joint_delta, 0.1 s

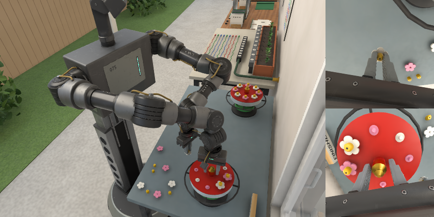R joints 93 -10 -125 59 -60 21 51, 589 -4 963, 0 0 -100, -92 -38 0, 40. L joints 79 10 -113 107 -69 -17 1, 400 81 888, 0 0 -100, -9 -100 0, 14. Torso joints 854. Base. Camera 884 -544 1805, -56 55 -62, 75 65 -10

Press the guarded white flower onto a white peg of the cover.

R512495480506516517203500 L504501502505497503504486 T496 B500500500
